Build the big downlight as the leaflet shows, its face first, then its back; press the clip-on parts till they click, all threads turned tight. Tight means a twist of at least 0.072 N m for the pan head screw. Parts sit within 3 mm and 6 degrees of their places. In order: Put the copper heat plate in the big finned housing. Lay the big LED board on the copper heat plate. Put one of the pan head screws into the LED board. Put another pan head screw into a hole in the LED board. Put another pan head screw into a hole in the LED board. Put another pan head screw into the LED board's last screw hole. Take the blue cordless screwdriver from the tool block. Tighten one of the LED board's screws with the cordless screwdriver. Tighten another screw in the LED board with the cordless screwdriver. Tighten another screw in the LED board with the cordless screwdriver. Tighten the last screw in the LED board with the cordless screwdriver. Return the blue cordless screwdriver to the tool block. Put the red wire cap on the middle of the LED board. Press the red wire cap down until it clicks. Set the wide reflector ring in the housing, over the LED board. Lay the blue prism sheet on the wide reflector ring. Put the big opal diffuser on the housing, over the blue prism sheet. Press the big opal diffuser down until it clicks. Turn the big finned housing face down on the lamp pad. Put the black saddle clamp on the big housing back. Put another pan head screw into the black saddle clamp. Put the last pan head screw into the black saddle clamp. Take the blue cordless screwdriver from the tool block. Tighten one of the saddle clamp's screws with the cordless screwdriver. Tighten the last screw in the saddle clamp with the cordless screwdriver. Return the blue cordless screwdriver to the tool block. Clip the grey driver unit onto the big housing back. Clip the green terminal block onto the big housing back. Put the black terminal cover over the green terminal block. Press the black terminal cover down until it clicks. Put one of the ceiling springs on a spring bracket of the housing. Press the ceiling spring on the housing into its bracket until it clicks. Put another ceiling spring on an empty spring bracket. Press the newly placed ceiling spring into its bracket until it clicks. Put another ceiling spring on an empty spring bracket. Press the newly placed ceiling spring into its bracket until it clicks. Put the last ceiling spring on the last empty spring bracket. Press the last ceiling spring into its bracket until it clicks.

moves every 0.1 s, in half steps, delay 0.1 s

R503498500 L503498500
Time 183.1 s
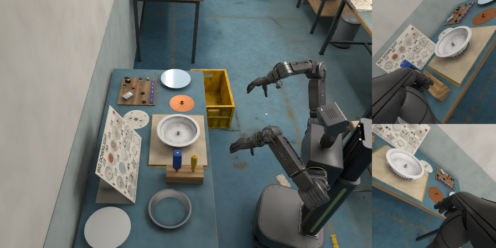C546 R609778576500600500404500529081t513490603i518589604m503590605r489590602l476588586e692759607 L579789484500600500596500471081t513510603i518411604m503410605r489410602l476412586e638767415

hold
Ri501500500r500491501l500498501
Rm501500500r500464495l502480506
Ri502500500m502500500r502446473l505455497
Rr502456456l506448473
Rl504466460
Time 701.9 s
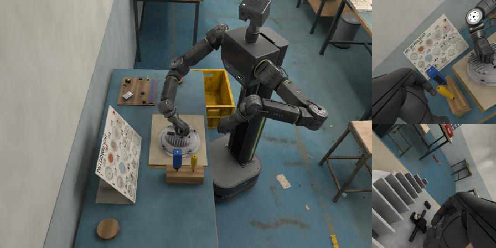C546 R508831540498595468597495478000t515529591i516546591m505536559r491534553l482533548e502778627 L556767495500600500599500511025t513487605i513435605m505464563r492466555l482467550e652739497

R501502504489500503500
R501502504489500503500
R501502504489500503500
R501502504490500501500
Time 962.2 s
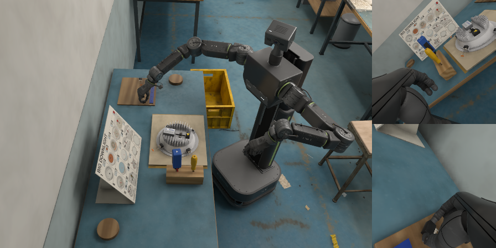C546 R447843623500600499414500450008t513525604i513554605m506537554r492534549l482533544e526771672 L592790483501600500599499511053t513493604i520428605m505428605r491466555l482468550e687764485

R534478458
R555484428e497478497
R569484408500498500500e493478487
R576486398500496500500t502513496r499501499l500501499e490482479
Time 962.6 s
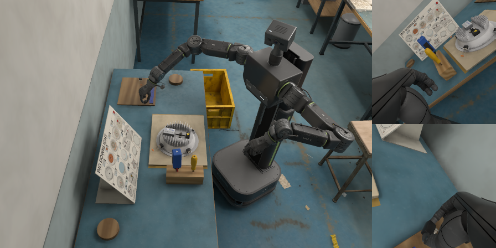C546 R453840615500600500414500449009t513525604i513554605m506538553r492534548l482534543e526768673 L592790483501600500599499511053t513493604i520428605m505428605r491466555l482468550e687764485

R579484392e490484473
R582486392500496500500
R582484392
R582486392499496499500
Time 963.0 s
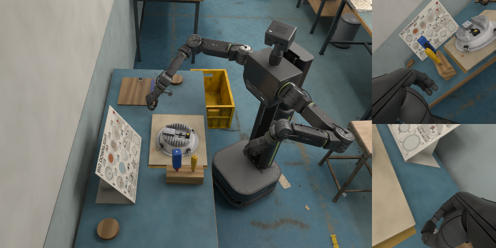C546 R466838597499600500415499447009t514525604i513554605m506538553r491535547l482535543e524766668 L592790483501600500599499511053t513493604i520428605m505428605r491466555l482468550e687764485

R582486392499496499500
R578486397e484498436
R571486404500496500500e486496432
R561488419e490496445
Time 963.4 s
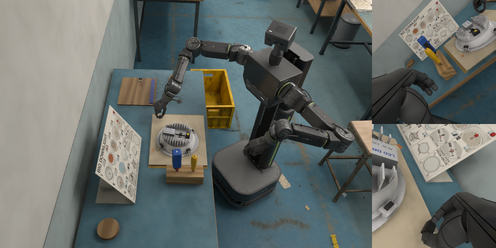C546 R479836579500600500416500446009t514525604i513554605m506538553r491535547l482535543e521766658 L592790483501600500599499511053t513493604i520428605m505428605r491466555l482468550e687763485

R547490439e493498453
R531494463499498499500
R516496482
hold
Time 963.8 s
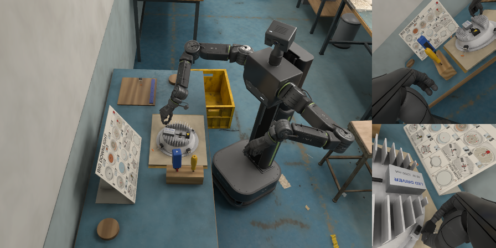C546 R486834568500600500417500445009t514525604i513554605m506538553r491535547l482535543e520766652 L592790483500600500599500511053t513493604i520428605m505428605r491466555l482468550e687764485

Rt500513496r500501500
hold
hold
hold
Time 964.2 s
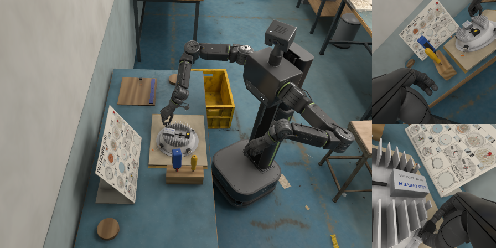C546 R487834568500600500417500445009t513525604i513554605m506538553r491536547l482535543e520766652 L592790483500600500599500511053t513493604i520428605m505428605r491466555l482468550e687764485

hold
R499498504
hold
hold
hold
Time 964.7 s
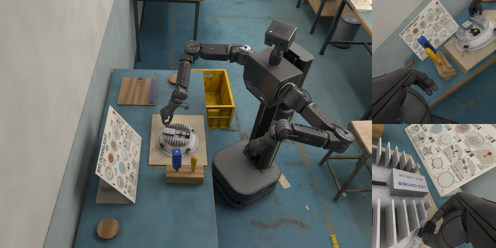C546 R486834568500600500417500445009t513525604i513554605m506538553r491536547l482535543e520766652 L592790483500600500599500511053t513493604i520428605m505428605r491466555l482468550e687764485

R503500503t502516495i503485495
R503502503501500501500t502524490i504476490l500500501
R504504501t503527488i505474488
R504506499t503527488i503473487
R504506499503500500500t505526489
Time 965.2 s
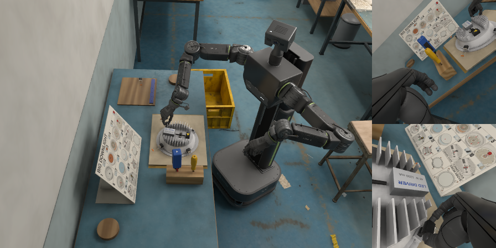C546 R487835568500600500417500445007t511526604i514554605m506538553r491536547l481535543e520766652 L592790483500600500599500511053t513493604i520428605m505428605r491466555l482468550e687764485

R503508500l500500499
R501510501
R501512501
R501514501
